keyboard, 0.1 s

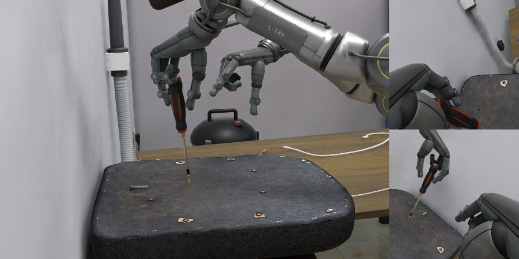R 84 298 1537, -33 87 -37, -78 -47 -42, 78, tips 18 -9 148, 21 122 149, 7 52 96, -12 48 79, -26 47 71. L -39 245 1299, -10 99 2, 72 9 -69, 35, tips 17 -29 148, 28 -82 149, 8 -82 149, -12 -48 79, -26 -47 71. Camera 672, -1 23 97, 100 4 0

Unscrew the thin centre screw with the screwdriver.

R> z5 middle 0 -1 -2 L> x1
